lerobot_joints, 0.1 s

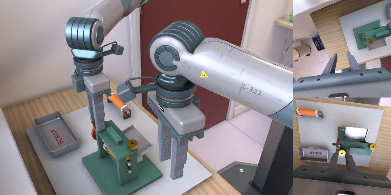R joints 52 29 -63 80 57 -90 44, 655 -211 928, 0 0 -100, 2 100 0, 27. L joints 53 17 -63 90 53 -102 52, 606 58 984, 0 0 -100, -15 -99 0, 42. Torso joints 917. Base. Camera 853 365 1428, -43 -69 -58, -84 53 -1
{"right_j1.pos": 52.4, "right_j2.pos": 29.1, "right_j3.pos": -63.4, "right_j4.pos": 80.3, "right_j5.pos": 57.3, "right_j6.pos": -89.6, "right_j7.pos": 44.4, "right_grip.pos": 21, "left_j1.pos": 52.9, "left_j2.pos": 16.7, "left_j3.pos": -62.5, "left_j4.pos": 90.0, "left_j5.pos": 53.3, "left_j6.pos": -102.4, "left_j7.pos": 52.0, "left_grip.pos": 33, "t1.pos": 917.1, "forward.pos": 0.0, "left.pos": 0.0, "turn_left.pos": 0.0}

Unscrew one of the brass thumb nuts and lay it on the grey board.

{"right_j1.pos": 55.5, "right_j2.pos": 30.3, "right_j3.pos": -69.1, "right_j4.pos": 80.3, "right_j5.pos": 60.7, "right_j6.pos": -86.5, "right_j7.pos": 8.3, "right_grip.pos": 18, "left_j1.pos": 55.7, "left_j2.pos": 18.0, "left_j3.pos": -66.8, "left_j4.pos": 89.7, "left_j5.pos": 57.1, "left_j6.pos": -99.2, "left_j7.pos": 28.4, "left_grip.pos": 33, "t1.pos": 917.0, "forward.pos": -0.1, "left.pos": -0.1, "turn_left.pos": 0.0}
